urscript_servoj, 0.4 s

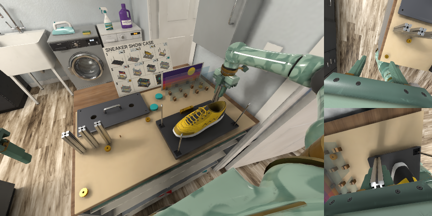R joints 86 74 -90 81 118 -97 126, 451 -528 984, 0 0 -100, -100 0 0, 24. L joints 130 58 -121 124 133 -95 89, 381 260 1099, 0 0 -100, 0 -100 0, 66. Torso joints 377. Base. Head -26 47. Camera 124 -35 1413, 61 -30 -73, -43 -90 0
servoj([1.4958, 1.2928, -1.5643, 1.4123, 2.0660, -1.6915, 2.2028]) # right
rq_move(200) # right
servoj([2.2745, 1.0136, -2.1149, 2.1718, 2.3262, -1.6649, 1.5526]) # left
rq_move(103) # left
set_torso([0.377])
set_base([0.000, 0.000, 0.0000])
set_head([-0.4493, 0.8219])

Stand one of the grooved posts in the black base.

servoj([1.4982, 1.2931, -1.5641, 1.4163, 2.0676, -1.6952, 2.2081]) # right
rq_move(167) # right
set_base([0.000, 0.000, 0.0002])
set_head([-0.4480, 0.8218])
